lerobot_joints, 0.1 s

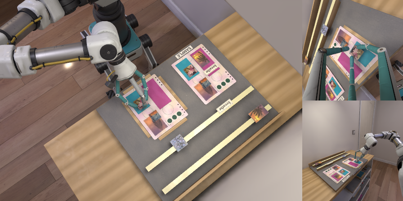R joints 148 55 -109 131 -99 73 71, 584 -143 51, 57 6 -82, -81 -10 -58, 34, tips 0 -20 198, 23 10 199, -23 10 199. Torso joints 112. Base. Camera 860 -271 997, -27 16 -95, 52 85 0
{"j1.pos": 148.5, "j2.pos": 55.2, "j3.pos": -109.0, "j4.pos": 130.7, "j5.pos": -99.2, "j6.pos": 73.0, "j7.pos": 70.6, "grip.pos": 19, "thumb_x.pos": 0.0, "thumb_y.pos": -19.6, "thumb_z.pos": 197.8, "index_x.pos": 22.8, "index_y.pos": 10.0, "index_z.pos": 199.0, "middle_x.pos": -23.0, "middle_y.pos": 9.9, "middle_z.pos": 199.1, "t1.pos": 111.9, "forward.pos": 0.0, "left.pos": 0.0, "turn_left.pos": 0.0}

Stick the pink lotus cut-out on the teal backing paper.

{"j1.pos": 147.6, "j2.pos": 55.4, "j3.pos": -109.3, "j4.pos": 131.3, "j5.pos": -100.4, "j6.pos": 72.4, "j7.pos": 70.9, "grip.pos": 11, "thumb_x.pos": 0.0, "thumb_y.pos": -19.2, "thumb_z.pos": 197.8, "index_x.pos": 16.6, "index_y.pos": 9.6, "index_z.pos": 197.7, "middle_x.pos": -16.3, "middle_y.pos": 9.3, "middle_z.pos": 197.8, "t1.pos": 111.9, "forward.pos": 0.1, "left.pos": -0.1, "turn_left.pos": 0.0}
